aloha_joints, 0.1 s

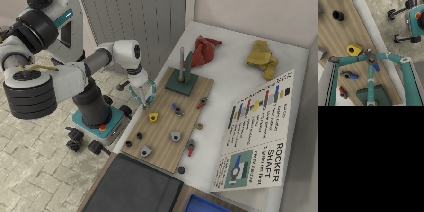R joints 118 25 -118 137 82 -65 -20, 438 4 57, 15 3 -99, -64 76 -8, 25, tips 0 -18 198, 19 11 200, -14 8 199. Torso joints 280. Camera 843 -463 937, -33 45 -83, 85 53 -5
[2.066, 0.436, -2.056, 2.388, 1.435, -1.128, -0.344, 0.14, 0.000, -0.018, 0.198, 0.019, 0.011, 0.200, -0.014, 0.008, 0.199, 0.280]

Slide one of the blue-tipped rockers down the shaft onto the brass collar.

[2.172, 0.384, -1.922, 2.312, 1.671, -1.175, -0.413, 0.06, 0.000, -0.010, 0.196, 0.004, 0.001, 0.194, -0.003, 0.005, 0.196, 0.280]
